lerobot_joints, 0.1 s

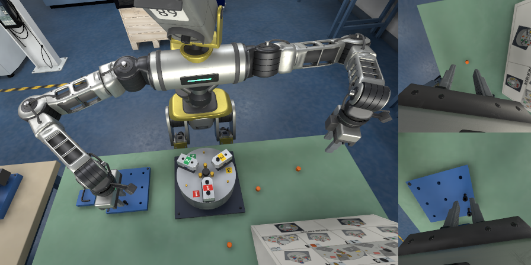R joints 71 73 -82 119 -100 84 -43, 364 -311 73, 0 0 -100, 100 -2 0, 25. L joints 106 98 -96 126 -86 100 -82, 289 400 181, 0 0 -100, 93 -36 0, 42. Torso joints 394. Base. Camera 610 -21 757, -59 0 -81, 9 99 -6
{"right_j1.pos": 71.0, "right_j2.pos": 73.2, "right_j3.pos": -81.8, "right_j4.pos": 118.8, "right_j5.pos": -99.6, "right_j6.pos": 84.0, "right_j7.pos": -42.9, "right_grip.pos": 22, "left_j1.pos": 106.0, "left_j2.pos": 97.5, "left_j3.pos": -95.6, "left_j4.pos": 126.1, "left_j5.pos": -85.6, "left_j6.pos": 99.7, "left_j7.pos": -82.3, "left_grip.pos": 38, "t1.pos": 394.0, "forward.pos": 0.0, "left.pos": 0.0, "turn_left.pos": 0.0}

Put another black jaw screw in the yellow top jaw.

{"right_j1.pos": 70.7, "right_j2.pos": 73.0, "right_j3.pos": -81.9, "right_j4.pos": 118.5, "right_j5.pos": -99.9, "right_j6.pos": 83.7, "right_j7.pos": -42.9, "right_grip.pos": 22, "left_j1.pos": 106.0, "left_j2.pos": 97.5, "left_j3.pos": -95.6, "left_j4.pos": 126.1, "left_j5.pos": -85.6, "left_j6.pos": 99.8, "left_j7.pos": -82.3, "left_grip.pos": 38, "t1.pos": 394.0, "forward.pos": -0.2, "left.pos": 0.0, "turn_left.pos": 0.0}
